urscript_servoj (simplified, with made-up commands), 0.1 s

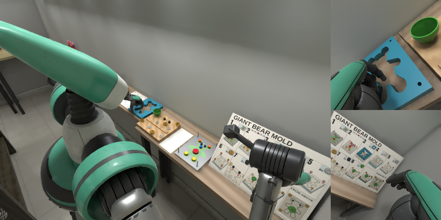R joints 2 66 46 128 78 -106 20, 338 -400 369, 0 0 -100, 100 0 0, 96, tips 15 -12 123, 21 106 124, 4 106 125, -13 107 122, -28 104 102. L joints 72 101 -103 106 59 -24 36, 377 513 41, 0 0 -100, -99 -17 0, 44, tips 15 -6 124, 15 -87 125, 7 -44 74, -10 -40 66, -21 -39 60. Torso joints 347. Base. Camera -12 -479 810, 42 68 -60, 83 -55 -3
right: servoj([0.0278, 1.1486, 0.8071, 2.2327, 1.3688, -1.8545, 0.3477])
right: rq_move(0)
right: set_thumb([0.015, -0.012, 0.123])
right: set_index([0.021, 0.106, 0.124])
right: set_middle([0.004, 0.106, 0.125])
right: set_ring([-0.013, 0.107, 0.122])
right: set_little([-0.028, 0.104, 0.102])
left: servoj([1.2596, 1.7553, -1.7970, 1.8510, 1.0289, -0.4192, 0.6349])
left: rq_move(138)
left: set_thumb([0.015, -0.006, 0.124])
left: set_index([0.015, -0.087, 0.125])
left: set_middle([0.007, -0.044, 0.074])
left: set_ring([-0.010, -0.040, 0.066])
left: set_little([-0.021, -0.039, 0.060])
set_torso([0.347])
set_base([0.000, 0.000, 0.0000])

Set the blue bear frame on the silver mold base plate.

left: servoj([1.2546, 1.7413, -1.8117, 1.8385, 1.0007, -0.4029, 0.6631])
left: rq_move(139)
left: set_thumb([0.015, -0.007, 0.124])
set_base([0.000, 0.000, -0.0001])
